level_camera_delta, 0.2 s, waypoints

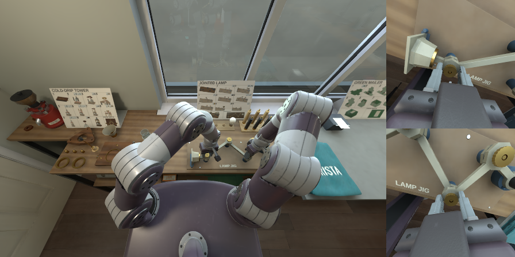R 340 729 325, -1 100 0, 88 0 47, 38. L 83 726 327, -1 100 0, 98 1 22, 38. Base. Head 0 54. Camera 823, 0 81 58, 100 0 0

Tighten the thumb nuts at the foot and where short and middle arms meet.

R500499500500446500500 L500500500501446500500 B500500500
